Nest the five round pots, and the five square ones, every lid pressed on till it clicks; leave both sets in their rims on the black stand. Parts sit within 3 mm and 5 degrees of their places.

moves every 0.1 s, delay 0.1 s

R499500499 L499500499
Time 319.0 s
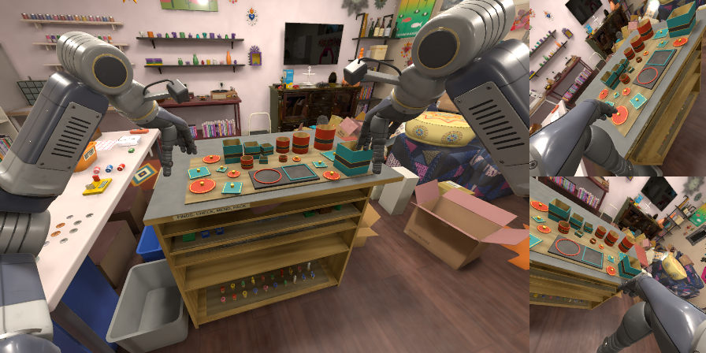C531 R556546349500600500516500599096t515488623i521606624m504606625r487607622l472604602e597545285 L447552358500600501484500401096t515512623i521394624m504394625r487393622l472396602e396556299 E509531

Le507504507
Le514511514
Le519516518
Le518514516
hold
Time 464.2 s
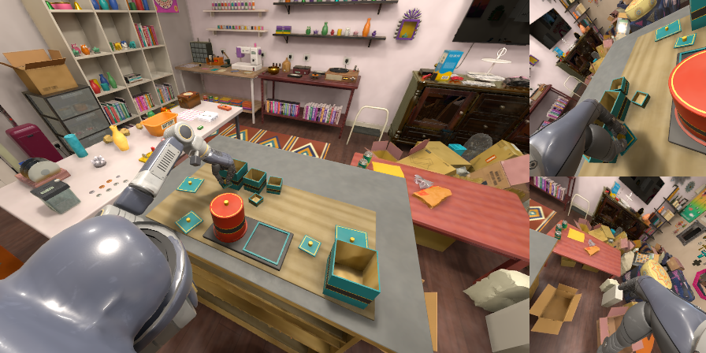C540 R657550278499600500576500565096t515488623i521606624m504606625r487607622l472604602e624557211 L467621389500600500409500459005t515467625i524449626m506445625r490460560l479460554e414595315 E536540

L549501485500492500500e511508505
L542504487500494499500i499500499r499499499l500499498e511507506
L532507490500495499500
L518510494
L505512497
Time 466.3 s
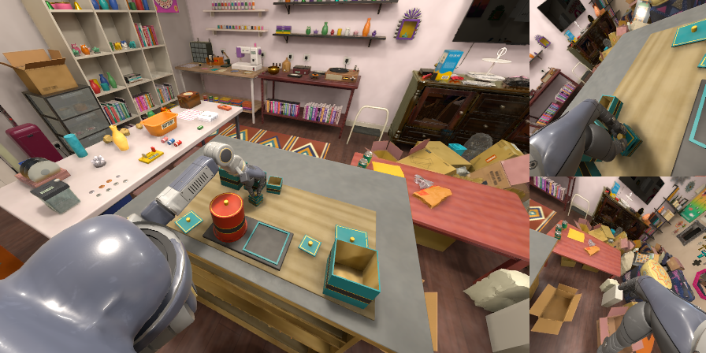C540 R657550278499600500576500565096t515488623i521606624m504606625r487607622l472604602e624556210 L490631383500600499418499443005t515467625i523448626m506445625r490457556l478459551e420603314 E536540

L499506499
L500506499
L500507499
L499509499t502490497i500501499
L499509499t502489496i500501498
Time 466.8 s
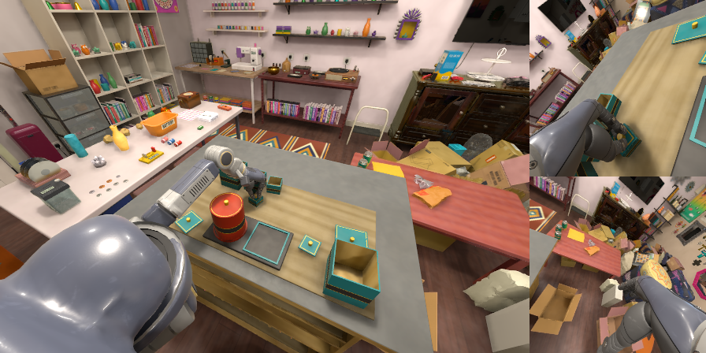C540 R657550278499600500576500565096t515488623i521606624m504606625r487607622l472604602e624556211 L490633383501600499418500443005t515467624i523449626m506446625r490457556l478459551e420605314 E536540

Lt502488496i499502498
Lm499504498
hold
L499507499t502491498i499503499m500502499
L499504499t501497500i500501500m500501500e498498500
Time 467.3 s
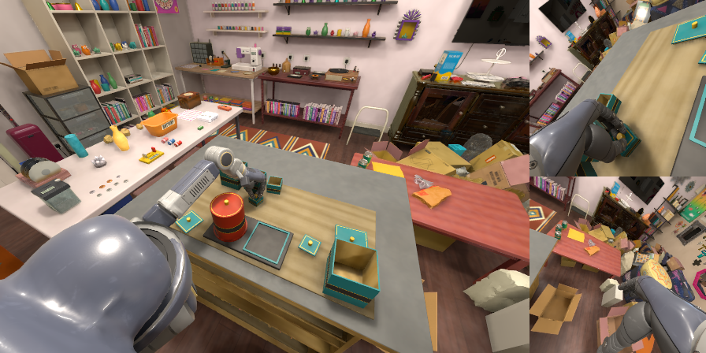C540 R658550278499600500576500565096t515488623i521606624m504606625r487607622l472604602e624557211 L490634383501600499418500443005t515466624i524447625m506445625r490457556l478459551e420605314 E536540

L499500499500500501500t500501500i500499500m501499500
L499497499503500499500t500503500i500498500m500498500
L499496498506500498500t500504500i500496500m500497500
L499496498t500504500i500496500m500496500
Lt500502500i500496500m500496500
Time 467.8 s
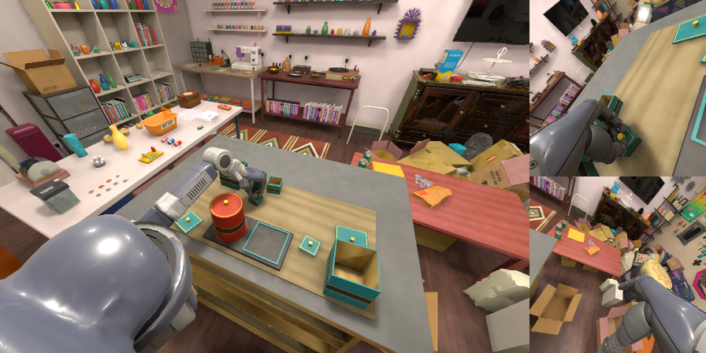C540 R657550278499600500576500565096t515488623i521606624m504606625r487607622l472604602e624556210 L490632383502600504418504443013t515470624i524443625m506442625r490457556l478459551e419605311 E536540

Lt500499500i500494500m500496500r500502504l501502503
Lt500498500r500501504l501502505
Lt500498500i500497500r500501503l500501504
Lr500501506l500500502
Lt500495500i500505500m500505500r500501506l500500505
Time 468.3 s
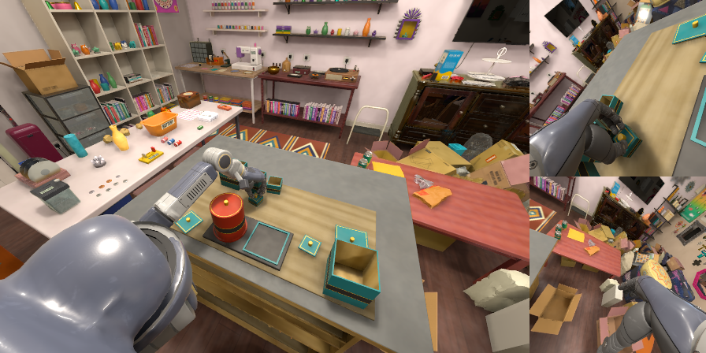C540 R657550278499600500576501565096t515488623i521606624m504606625r487607622l472604602e624556210 L490632383502600504418504443016t515469624i524438625m506438625r490459561l478460555e419605311 E536540

hold
Lt500495500i500505500m500505500
Lt500495500i500506500m500505500
Lt500501500i500505500m500500499
Li500506500
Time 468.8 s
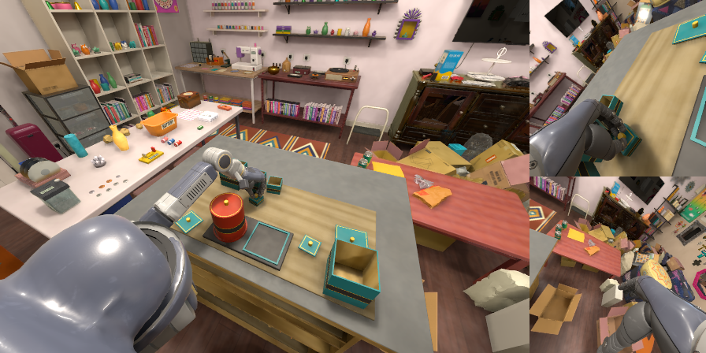C540 R657550278499600500576500565096t515488623i521606624m504606625r487607622l472604602e624556211 L490632383502600504418504443007t515466625i524446626m506442626r490460566l478461560e419605311 E536540

Lt500494498i499501499m500503498r500500499l501500499
Lt501489497i499502498m500506498r500500497l501500497
Lt501492498i499499499m500504500
Li500501499m500504499r500500497
L499499499r500500497l500500498
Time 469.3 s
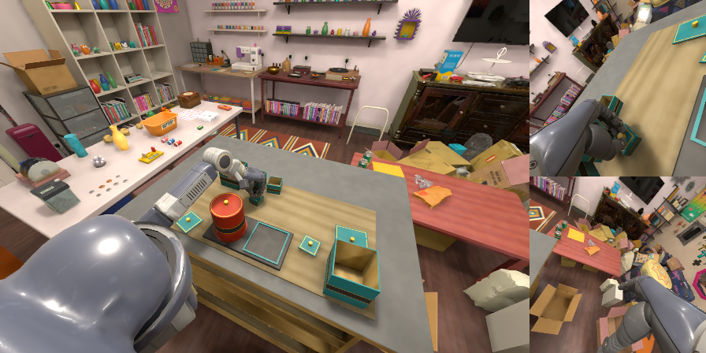C540 R657550278499600500576500565096t515488623i521606624m504606625r487607622l472604602e624556210 L490632383502600504418504443006t515464624i524445625m507443626r490460563l479460557e419605311 E536540

L499498499i499503499l500500498
L501493499500499500500i499502499r500500497l500500498
L505485498500498500500
L513477498500494499500t499493498m499505498r500499498l500499498
L523471500500490499500
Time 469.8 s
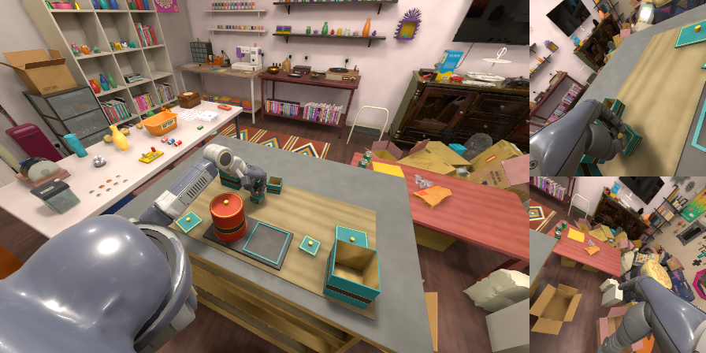C540 R657550278500600500576500565096t515488623i521606624m504606625r487607622l472604602e624556210 L494625382503600504422505438005t515464624i523446625m506443626r490460560l478460554e420603314 E536540

L528470507500487499500
L527473518500485500500e519478530
L522478528500483499500e521476530
L516481534500483499500
L513488531500485499500r500499499
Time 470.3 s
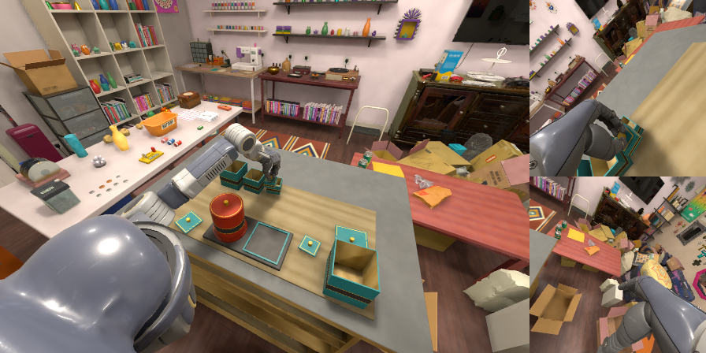C540 R657550278499600500576501565096t515488623i521606624m504606625r487607622l472604602e623556210 L506613394502600504440505420005t515464624i523446625m506443625r490459559l478459553e429592328 E536540

L511497523501488499500t500492498m500506498
L508506513501492499500m500506497r500499498l500499499
L503510505
L500511500t499494498m500505498
L498508499i500501500l501500500
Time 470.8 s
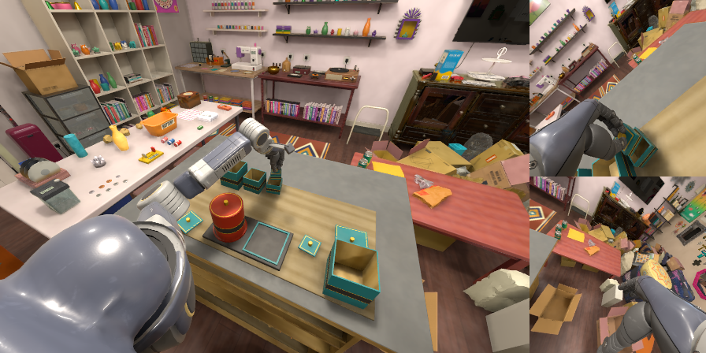C540 R657550278499600500576500565096t515488623i521606624m504606625r487607622l472604602e624556210 L509616401503600505451506413005t515465624i523446625m506443625r490458557l478458552e435592331 E536540

L499505499m500505498r500500501
L499502499
L499501499
hold
hold
hold
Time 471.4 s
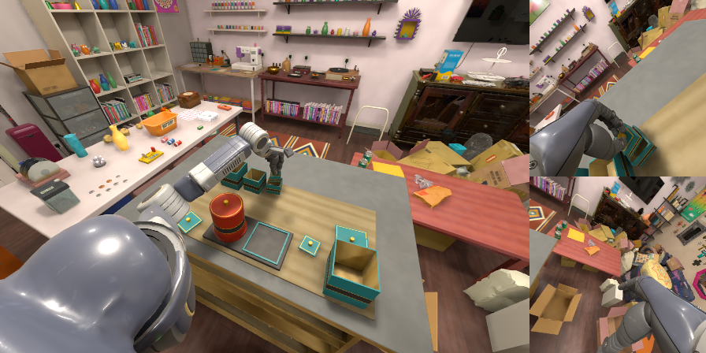C540 R657550278499600500576500565096t515488623i521606624m504606625r487607622l472604602e624556210 L509618401503600505451506413005t515465624i524445625m506443626r490458558l479459553e435593331 E536540

L500501498501503502500
L500502498502506503500
L499502498503507503500
L498503498503507503500
L499507498
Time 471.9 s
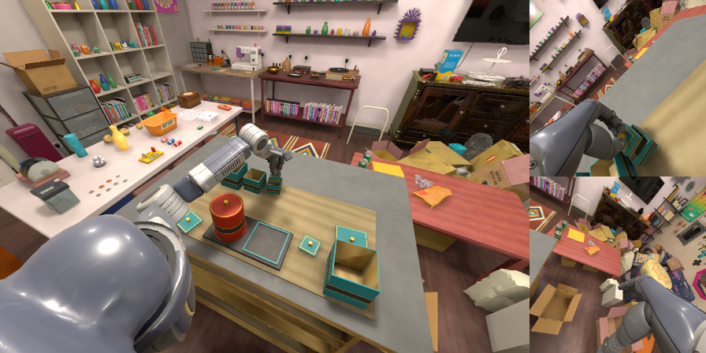C540 R657550278499600500576501565096t515488623i521606624m504606625r487607622l472604602e623556210 L509619401499600509442506419005t515465624i524445625m506443626r490458558l479459553e434593330 E536540

L500512499e500503498
L499520499e500507496
L499525499e501511494
L499521499
L499512499
